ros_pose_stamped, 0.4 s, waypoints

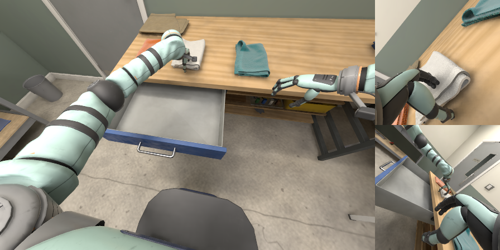R 524 -218 906, 11 22 -97, 44 86 25, 52, tips 13 7 105, 18 71 105, 3 71 105. L 772 155 818, 14 0 -99, -99 0 -14, 60, tips 13 -4 104, 18 -76 105, 3 -77 106. Base. Head 12 46. Camera 207 15 1230, 47 14 -87, 19 -98 -5
right_pose: {position: {x: 0.5245, y: -0.2181, z: 0.9065}, orientation: {x: 0.230, y: 0.965, z: 0.122, w: 0.028}}
right_gripper: {position: 0.0517}
right_thumb: {thumb_x: 0.0127, thumb_y: 0.0071, thumb_z: 0.1045}
right_index: {index_x: 0.0177, index_y: 0.0714, index_z: 0.1054}
right_middle: {middle_x: 0.0031, middle_y: 0.0714, middle_z: 0.1051}
left_pose: {position: {x: 0.7725, y: 0.1553, z: 0.8182}, orientation: {x: -0.704, y: 0.707, z: -0.049, w: 0.049}}
left_gripper: {position: 0.0603}
left_thumb: {thumb_x: 0.0129, thumb_y: -0.0038, thumb_z: 0.1045}
left_index: {index_x: 0.0177, index_y: -0.0765, index_z: 0.1055}
left_middle: {middle_x: 0.0035, middle_y: -0.0769, middle_z: 0.1058}
base: {forward: 0.0000, left: 0.0000, turn_left: 0.000}
head: {pan: 0.201, tilt: 0.800}

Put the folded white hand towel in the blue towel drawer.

right_pose: {position: {x: 0.5243, y: -0.2181, z: 0.9066}, orientation: {x: 0.230, y: 0.965, z: 0.122, w: 0.028}}
right_gripper: {position: 0.0520}
right_thumb: {thumb_x: 0.0128, thumb_y: 0.0068, thumb_z: 0.1045}
right_index: {index_x: 0.0177, index_y: 0.0716, index_z: 0.1054}
right_middle: {middle_x: 0.0032, middle_y: 0.0715, middle_z: 0.1051}
left_pose: {position: {x: 0.7518, y: 0.1558, z: 0.8171}, orientation: {x: -0.705, y: 0.708, z: -0.038, w: 0.037}}
left_gripper: {position: 0.0577}
left_thumb: {thumb_x: 0.0122, thumb_y: -0.0038, thumb_z: 0.1042}
left_index: {index_x: 0.0177, index_y: -0.0736, index_z: 0.1045}
left_middle: {middle_x: 0.0035, middle_y: -0.0739, middle_z: 0.1048}
base: {forward: -0.0002, left: -0.0001, turn_left: 0.000}
